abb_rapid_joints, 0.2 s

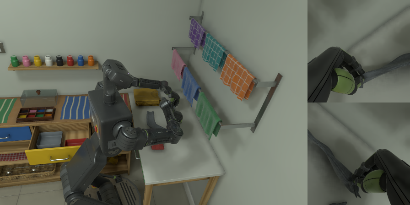R joints 71 -1 -86 75 32 -88 90, 549 73 247, 3 -1 -100, 97 -23 4, 0, tips 14 45 124, 21 51 126, 3 48 126, -13 47 122, -28 49 110. L joints 66 42 -70 72 59 -51 22, 648 267 245, 3 0 -100, -98 18 -3, 0, tips 15 -43 121, 21 -57 125, 4 -55 123, -13 -52 122, -28 -54 109. Torso joints 425. Base. Camera -252 -944 1383, 40 69 -60, 90 -43 10
T_ROB_R: MoveAbsJ [71.3,-0.6,-86.1,75.0,31.7,-88.3,89.6], vmax, fine, tool0;
T_ROB_R: g_MoveTo 0.0;
T_ROB_R: Set_thumb [14.1,45.5,123.5];
T_ROB_R: Set_index [21.5,51.3,125.9];
T_ROB_R: Set_middle [3.1,47.9,126.1];
T_ROB_R: Set_ring [-12.7,46.5,121.7];
T_ROB_R: Set_little [-27.7,48.7,109.5];
T_ROB_L: MoveAbsJ [66.3,41.6,-70.3,71.6,58.7,-51.2,21.8], vmax, fine, tool0;
T_ROB_L: g_MoveTo 0.0;
T_ROB_L: Set_thumb [15.3,-43.5,121.5];
T_ROB_L: Set_index [20.6,-56.6,124.7];
T_ROB_L: Set_middle [3.7,-54.9,123.4];
T_ROB_L: Set_ring [-12.6,-52.4,121.6];
T_ROB_L: Set_little [-27.8,-54.4,109.2];
Set_torso [425.5];
Set_base [0.0,0.0,0.0];

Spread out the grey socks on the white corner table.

T_ROB_R: MoveAbsJ [72.2,0.6,-84.5,79.7,34.6,-92.4,90.0], vmax, fine, tool0;
T_ROB_R: Set_thumb [18.0,65.0,114.4];
T_ROB_R: Set_index [19.7,37.7,120.1];
T_ROB_R: Set_middle [4.4,41.1,122.5];
T_ROB_R: Set_little [-27.6,48.7,109.5];
T_ROB_L: MoveAbsJ [67.0,46.2,-70.0,79.5,60.4,-56.2,23.7], vmax, fine, tool0;
T_ROB_L: Set_thumb [17.4,-54.5,116.9];
T_ROB_L: Set_index [20.4,-46.9,121.2];
T_ROB_L: Set_middle [4.1,-53.6,122.5];
Set_base [-0.1,-0.1,0.0];
